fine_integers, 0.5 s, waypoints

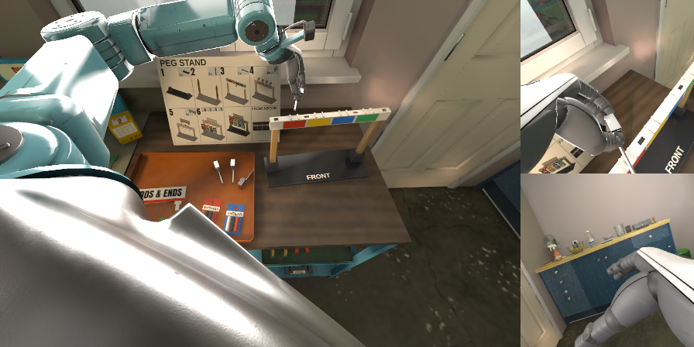R 233 -493 100, 93 16 -34, 25 -93 25, 96, tips 15 -12 123, 21 106 124, 4 106 125. L 545 257 289, 6 -40 -91, -92 -37 10, 25, tips 15 -26 124, 21 -67 125, 4 -65 125. Base. Head 38 55. Camera 108 44 603, 45 35 -82, 62 -79 0
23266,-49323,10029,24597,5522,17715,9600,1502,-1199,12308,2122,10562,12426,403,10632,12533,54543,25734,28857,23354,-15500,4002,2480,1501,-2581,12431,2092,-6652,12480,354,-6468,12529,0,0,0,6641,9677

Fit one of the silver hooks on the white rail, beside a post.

23227,-49309,10042,24596,5523,17716,9600,1500,-1198,12309,2123,10560,12426,403,10630,12534,52270,24440,29020,25486,-12845,8052,986,1401,-3980,12031,2039,-5939,12313,398,-5896,12324,-2,1,0,6618,9672
